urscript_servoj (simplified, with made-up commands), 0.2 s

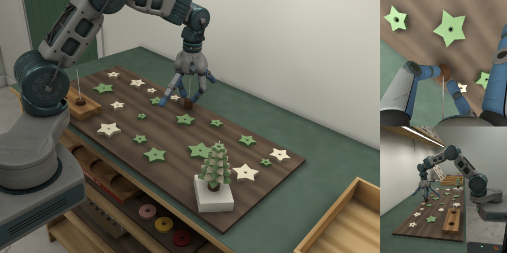R joints -41 57 33 83 0 64 -105, 616 -7 60, 0 0 -100, 0 100 0, 24, tips 0 -21 157, 124 0 138, 0 22 158, -124 0 138. Torso joints 564. Base. Camera -202 -710 639, 64 54 -54, 67 -74 6
servoj([-0.7237, 0.9902, 0.5825, 1.4428, -0.0043, 1.1166, -1.8305])
rq_move(217)
set_thumb([0.000, -0.021, 0.157])
set_index([0.124, 0.000, 0.138])
set_middle([0.000, 0.022, 0.158])
set_ring([-0.124, 0.000, 0.138])
set_torso([0.564])
set_base([0.000, 0.000, 0.0000])

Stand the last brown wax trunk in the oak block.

servoj([-0.7248, 0.9911, 0.5821, 1.4440, -0.0030, 1.1142, -1.8308])
rq_move(221)
set_thumb([0.000, -0.019, 0.157])
set_middle([0.000, 0.018, 0.158])
set_base([0.000, 0.000, -0.0002])
